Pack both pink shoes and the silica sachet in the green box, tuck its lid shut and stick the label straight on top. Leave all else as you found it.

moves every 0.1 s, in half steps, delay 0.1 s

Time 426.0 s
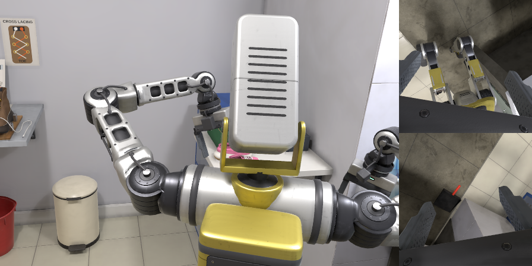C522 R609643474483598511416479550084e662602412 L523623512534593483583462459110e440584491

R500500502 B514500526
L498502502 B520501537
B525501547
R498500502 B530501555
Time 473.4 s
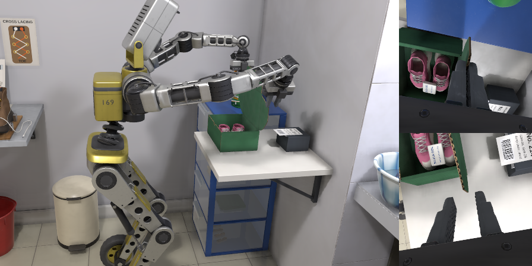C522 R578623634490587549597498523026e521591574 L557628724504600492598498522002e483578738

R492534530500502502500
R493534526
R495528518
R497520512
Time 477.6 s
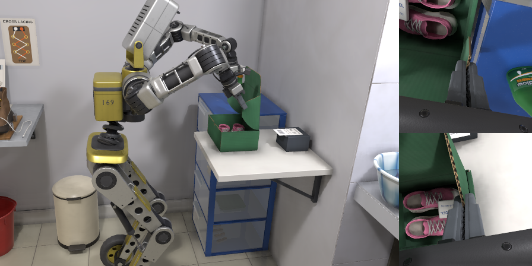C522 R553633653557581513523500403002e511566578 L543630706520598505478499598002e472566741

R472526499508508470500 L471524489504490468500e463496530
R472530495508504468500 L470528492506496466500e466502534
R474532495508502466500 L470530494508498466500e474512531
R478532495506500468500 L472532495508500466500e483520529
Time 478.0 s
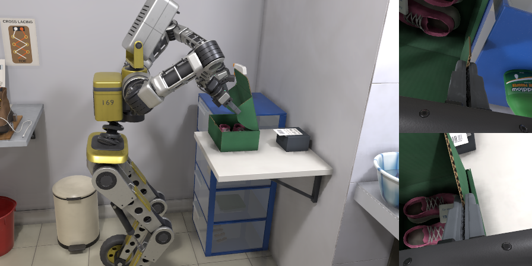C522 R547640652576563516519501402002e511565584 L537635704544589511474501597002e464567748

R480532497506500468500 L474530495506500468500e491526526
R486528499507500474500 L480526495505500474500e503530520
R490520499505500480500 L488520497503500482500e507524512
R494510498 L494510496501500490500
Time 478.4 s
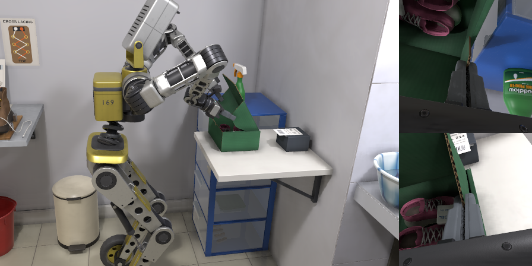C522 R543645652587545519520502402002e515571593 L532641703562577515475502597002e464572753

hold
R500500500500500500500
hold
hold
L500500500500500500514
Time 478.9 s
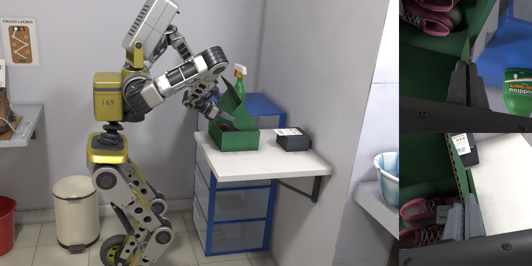C522 R543646652588544519520502402002e515571594 L532642703563577515475502597002e464573753

hold
hold
hold
L498496500
L484478497
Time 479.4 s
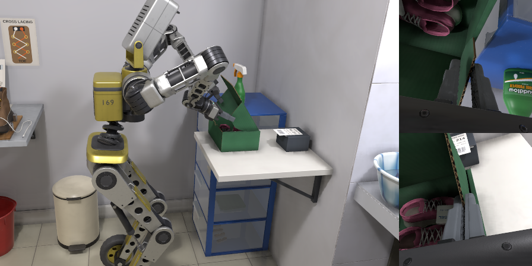C522 R543646652588544519520502402002e515571594 L532641703563577515475502597016e464573753

L470456494502504502504
L468438498506514506500
L474430503508526510507
L480428507511532513500
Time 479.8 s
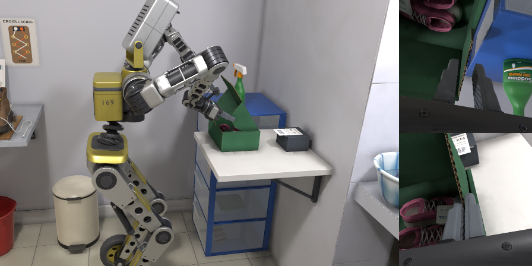C522 R543646652588544519520502402002e515571594 L525629702561578511485497599024e455569756

L484430507511532513504e454488510
L486432505513532513500
L488434507513534513505
L496440502513534513500
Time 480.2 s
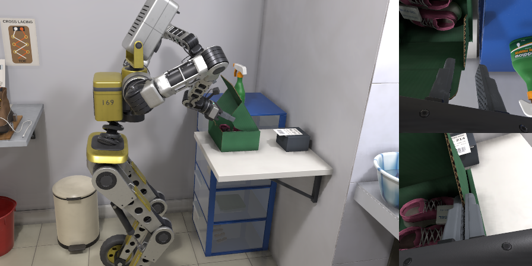C522 R543646652588544519520502402002e515571594 L522614704555584504511488599033e447568758

L508450496513532513507
L519462489513532513500
L527470485513534513508
L533474482511534511500
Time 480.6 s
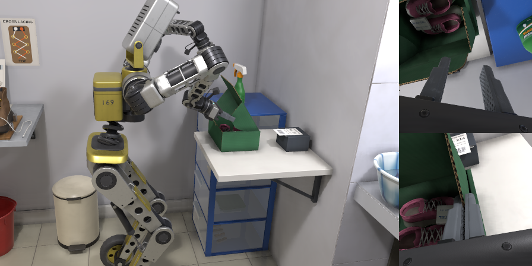C522 R543646652588544519520502402002e515571594 L525604702546589499536482591048e451565754

L535476482511532511505
L535482482513532511500
L535488482513534511500
L533502482513534513500e540494466
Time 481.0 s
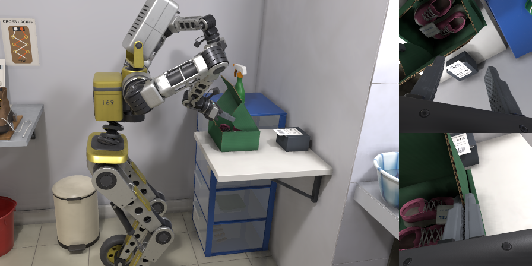C522 R543646652588544519520502402002e515571594 L533600698537593497560479578053e461563748

L531512480513532513500
L529522481511532511500
L527530481511532511503
L513534481513532511500
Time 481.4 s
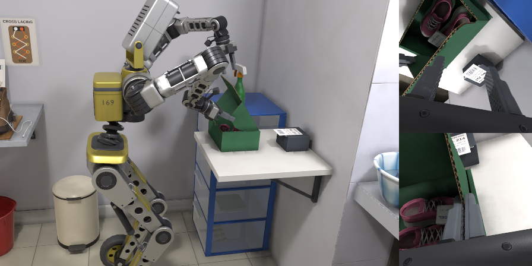C522 R543646652588544519520502402002e515571594 L539605694527596497579480558054e470564741

L499534478513534511500
L485536479511534511500
L477540477511532513500
L479548479511528511500
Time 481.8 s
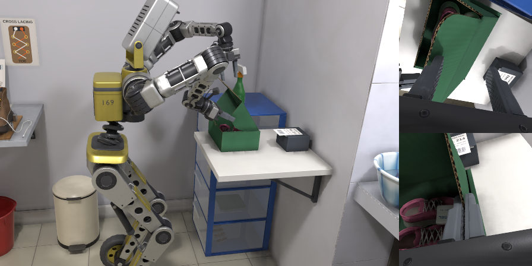C522 R543646652588543519520502402002e515571594 L537612689517599500592484535056e475566737

L485556479508524510500
L505562486504514506500
L528566493502506502500e525522489
L540566496e527524487
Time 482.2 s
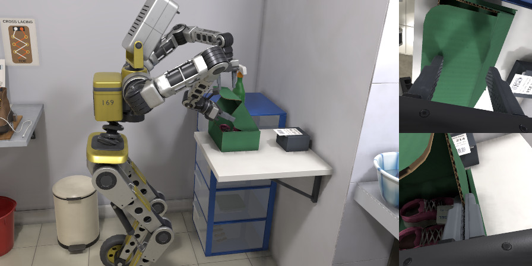C522 R543646652588544518519502402002e515571594 L538624686511599503597488522057e480570735

L542564496e527526485
L534552496
L522536497
L510520499
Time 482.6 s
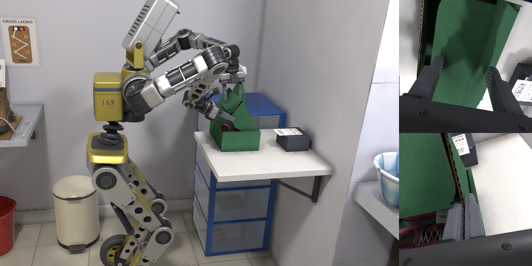C522 R544646651588544518519501402002e515571594 L544635685512599503597488522057e485575732

hold
hold
L502504502500498498500
hold
hold
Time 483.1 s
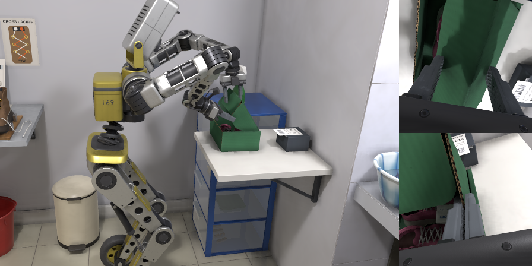C522 R543646651588544518519501402002e515571594 L545636685512599503597488522057e485576732

R498500502502498500512
hold
hold
hold
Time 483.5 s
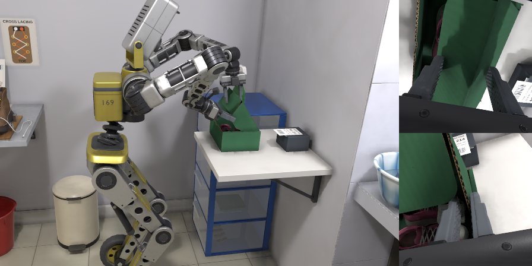C522 R543646652588543519520502402014e515571594 L545636685512599503597487522057e485576732

R498504500500500502500
R486512499499500512500
R476520497495500520500
R472522495495500524500e497494488
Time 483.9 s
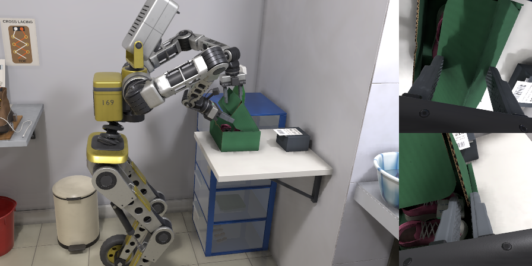C522 R540648651584551518520502402014e515571593 L545636685512599503597488523057e485576733

R474522493495498524500e497492482 L500502500500500498500
R487516475495498524500e494492456 L494508498501500490500
R506508454495500522500e488490430 L488516499505500480497
R521502439491494520500e483494407 L482526497507498472509
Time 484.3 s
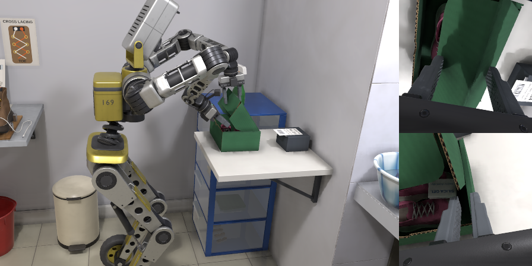C522 R538651646574565516520502402014e514569584 L543637685520598504595480522056e483575735

R533496436483486515500e483508393 L480532497506498468500
R537490446478480507500e483516409 L480534497506500470500
R538488460478478499500e485516433 L484532497507500472500
R531488472482480497500e489518450 L488524499503500480500
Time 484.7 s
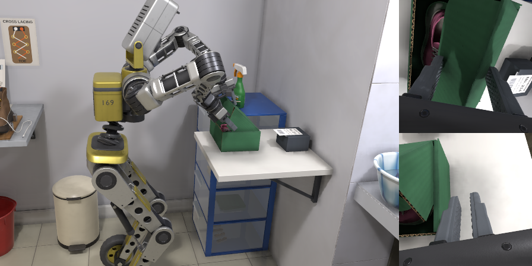C522 R545650634568572516533490406014e510572564 L539644684543590510588456521056e480572737

R523492479486486497500e494520462 L494516498501500488500
R513496487492492496500e499514480 L498508500502500494500
R506498496e500506494
hold
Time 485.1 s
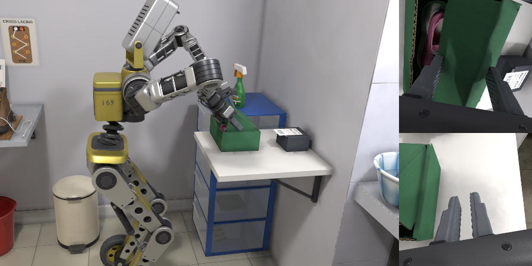C522 R548648631568572516539483410014e510575559 L538646684548587510585451520057e479571737

hold
R506496500492494498504e502506494 L496514500503500490500
R510492495486486497511e501514486 L492526500505500478500
R514488493480480497500e499520478 L492530500505500476500
R518486493476474495507e495512480 L494526500503500482503
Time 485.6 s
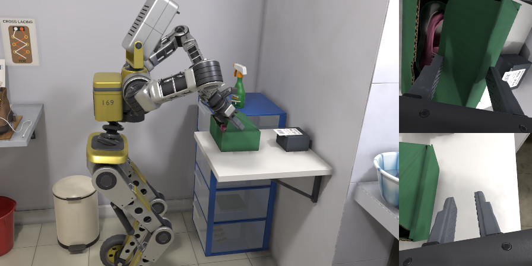C522 R550647631568572516545476414025e510577556 L537649684557581512579442519057e481572736

R520484493476472493500e493506484 L494516500500500504500
R520482493476474493506e495506484 L492504498495500526504
R520484493474474495500e495504488 L490498499492500536500
R522486491474472495507e490492493 L490498499492502538505
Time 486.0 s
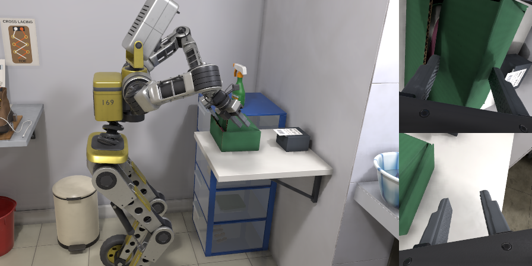C522 R554643629568572516560459431038e508578553 L535651683551585511583447519066e480572737

R520484491474472493500 L486500497492502538500
R520482491474472493507e492494492 L484504497492502538508
R520484493474472493500e494498492 L480512495492502540500
R520484491474474495507e496502492 L482516497492502538500
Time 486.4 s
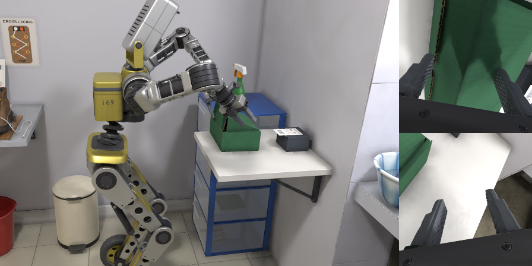C522 R558640627568572516570444455052e506577552 L532651683526597505594474520079e482575737

R520484493474474495500 L486520497494502532500
R518484493476472493507 L490522499495502524500
R518484493476472493500 L494524498497502514503
R520482491474474493506e498506492 L496524500500500506500
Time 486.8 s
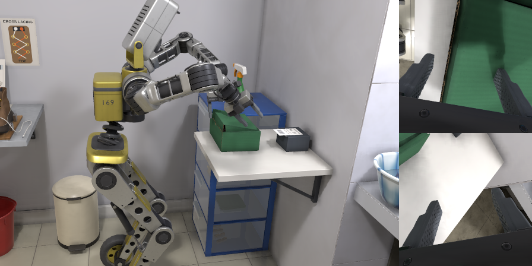C522 R562636626568572516573435482066e505576551 L529655682505600500598495520082e485580737

R520484491474474493500e500510492 L500522500
R518486491476474495504 L500518500
R516486495480478495500 L500514500
R512490495486484497500 L500512500
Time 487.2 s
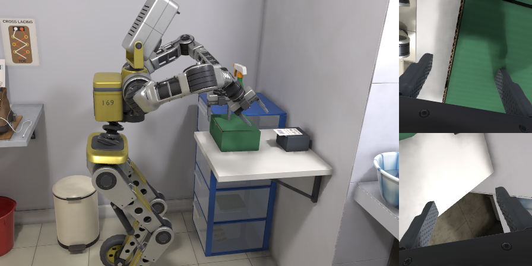C522 R566633624568572516571430509076e504576549 L529659682504600501598496520082e486582737

R506496498492492498500
L500504500
hold
hold
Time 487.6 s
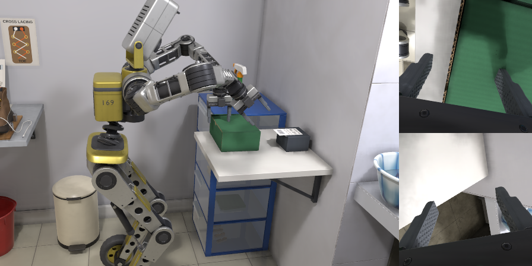C522 R567632623568572516570430516076e504576550 L529660682504600501598496520082e486582736

R513510519 L502486498490500501500
R528518543 L502470498482502499496
R539526562 L504466504474502495500
R546530572 L505470512470500494493
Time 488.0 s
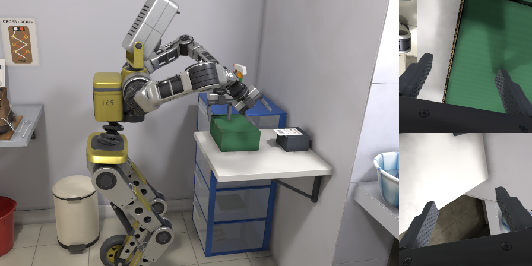C522 R572635630568572515570430516076e510576558 L529656682505600492598497519078e482583742

R550532580e543508588 L507482522466500496500
R552532581 L509494528466502496493
R550532580 L512498531466500496500
R550534578 L512498531466500494493
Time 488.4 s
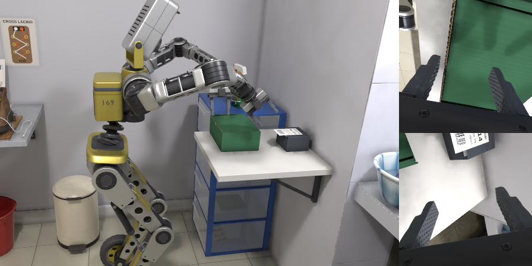C522 R582642647568572515570431516076e519580578 L531653687509594467598498520064e473591755

R550536576 L512498533466500494500
R548538572 L510498534466500496493
R539538554 L510498534466500496500
R526530537 L510498536466500494493
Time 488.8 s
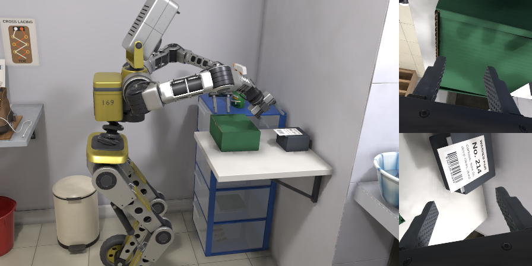C522 R593650663568572515570431516076e523590595 L533653694512582444598499520050e464601763

R513516517 L510496534466502494500
R504504506 L510498534466502494496
R502500500 L507508528472500495500
L505520522480500497500e490522505
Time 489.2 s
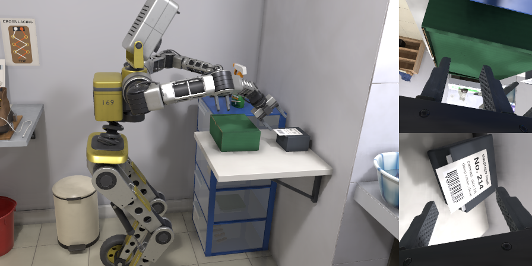C522 R595653666568572515570430516076e523592598 L536652702515564425598500520039e459610766

L505526512490500499500
L502526504
L500516498
L500506500500500500500
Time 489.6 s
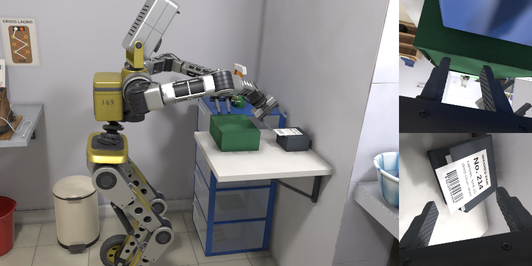C522 R595653666568572516570430516076e523592598 L536657704516559421598500520039e459612766

hold
hold
R510514503
R518526509
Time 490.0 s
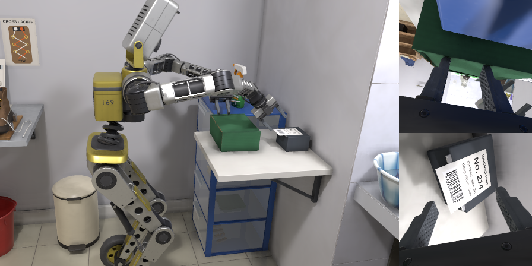C522 R596653666568572516570430516076e523593599 L536657704516558420598500520039e459612766

R520530509
R522524505
R518520505
R512516503
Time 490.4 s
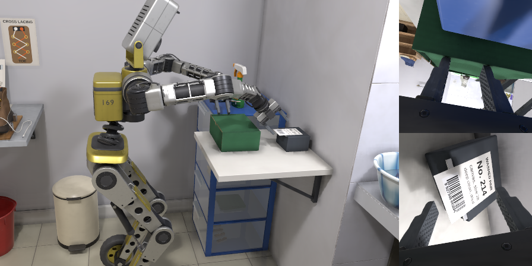C522 R600659668568572516570430516076e524599603 L536657704516558420598500520039e459612766

R506508502
hold
hold
R502500500500500500460
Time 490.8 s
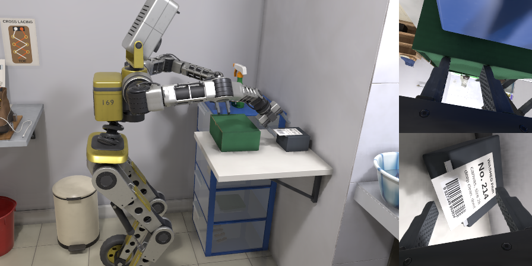C522 R601661668568572516570430516076e524600603 L536657704516558420598500520039e459612766

R502498500500500500460
R500500502500500500460
R508496502500500498462
hold
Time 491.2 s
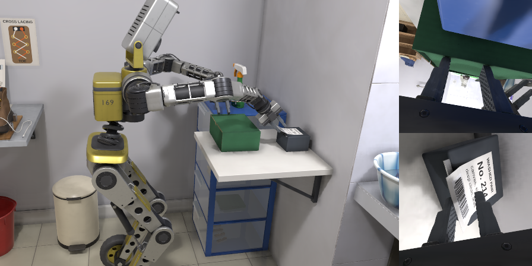C522 R602661668568572515570430516000e524600604 L536657704516558420598500520039e459612766

hold
R500496500
R504478500
R504458500
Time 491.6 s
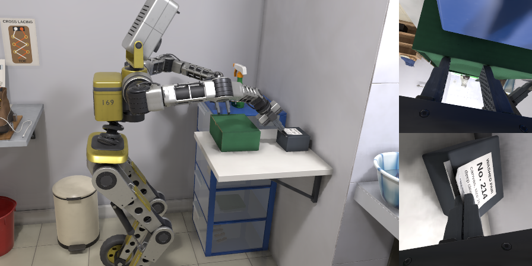C522 R602659668568572516570430516000e524599604 L536657704516558420598500520039e459612766

R498436500502500494500
R486420499503500488500
R464422502505502480500
R440434505505502476500e483432473
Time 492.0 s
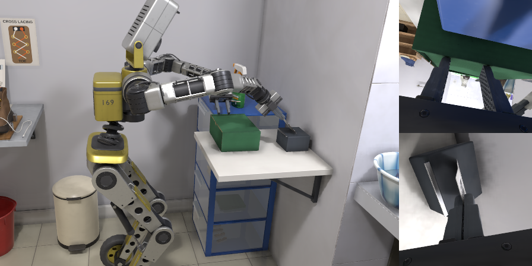C522 R598643668574565517563424514000e522589599 L536657704516558420598500520039e459612766

R419460512505502478500
R407486517503502482500
R403502521503502484500
R401506523503502484500
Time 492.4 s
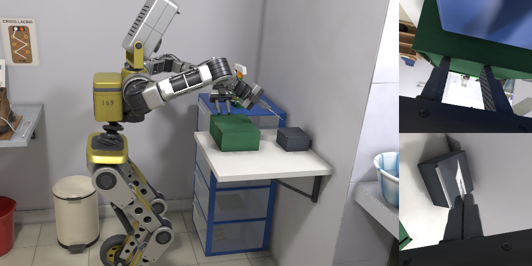C522 R579638671583552518551415511000e519580597 L536657704516558420598500520039e459612766

R399508525503502484500
R399508523503500484500e488488545
R401508523503500484500e487492553
R407506521503502486500
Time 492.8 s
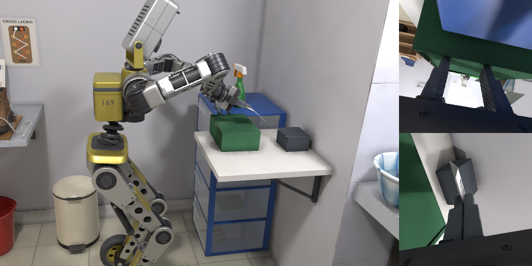C522 R557639676589540519540409509000e517578605 L536657704516558420598500520039e459612766

R423506518501502488500
R445504513502502492500
R470502508502500496500
R492502502500500498500
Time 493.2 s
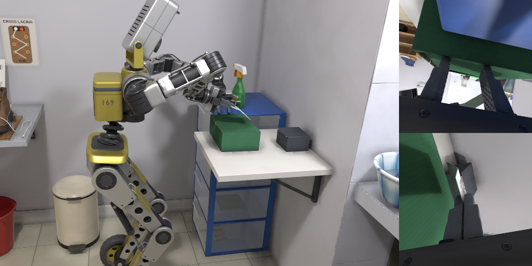C522 R544640679592534519534406507000e515579614 L536657704516558420598500520039e459612766

R500502500
hold
R500504500 L500500502502500500500
R500520500 L500490502510500501500
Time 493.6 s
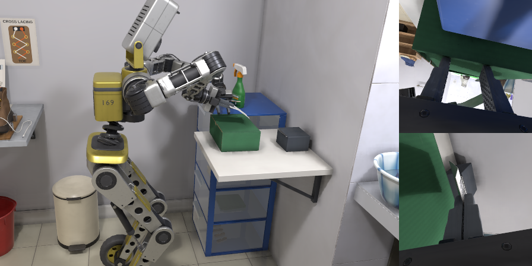C522 R544640679592534519533406507000e515579614 L536657704516559421598500520039e459612766

R498536498 L500478502518500503495
R494538496 L511474487526500505500
R490534497 L523480471532500506490
R488532499 L536490456534500508500
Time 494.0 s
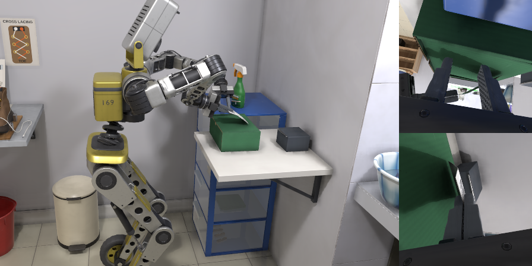C522 R543648678592534519533406507000e516584617 L539653701513573433598500520024e464605764

R488530497 L545498448534498506490
R490530497 L549504441534500506500e582452428
R490530499 L549504441536500506493e578454418
R494528498 L547502444534498506500e574464410
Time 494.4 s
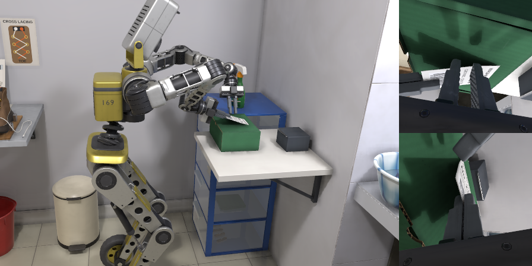C522 R540654678592534519533406507000e516588620 L549653689509589455598500520005e481595749

R496522500 L545502446532498506495
R498512500 L538502456526500505500
L526500467520500503500
L513500483
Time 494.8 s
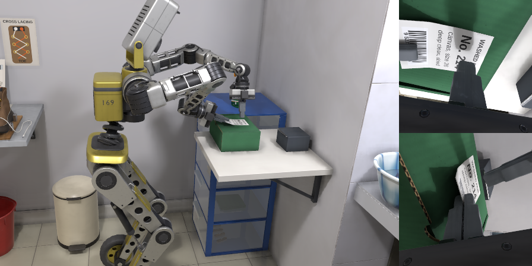C522 R540657677592534519533406507000e516590621 L557653679505596473598501521000e493591731

hold
hold
hold
R500494500 L500518500
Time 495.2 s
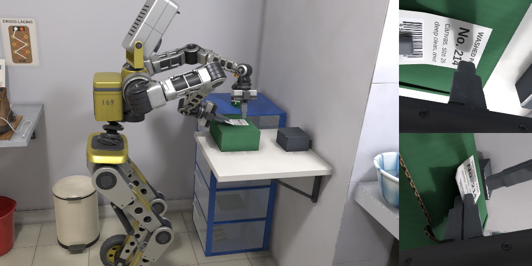C522 R540657677592534519533406507000e516590621 L558653679505597474598500521000e493591730

R500490500 L500532500
R500492500 L500530500
R500496500500500500512 L500518500
R498500500 L500510500
